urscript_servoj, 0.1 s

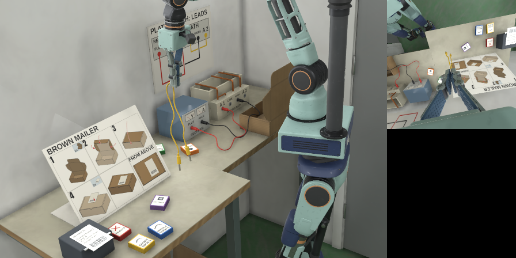R joints 16 19 66 89 -22 81 65, 423 254 414, 10 -1 -99, 23 97 1, 3. Torso joints 438. Base. Camera -263 1684 993, 37 -82 -43, -93 -37 -8
servoj([0.2869, 0.3334, 1.1558, 1.5470, -0.3926, 1.4091, 1.1266])
rq_move(250)
set_torso([0.438])
set_base([0.000, 0.000, 0.0000])

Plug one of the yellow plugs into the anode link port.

rq_move(255)
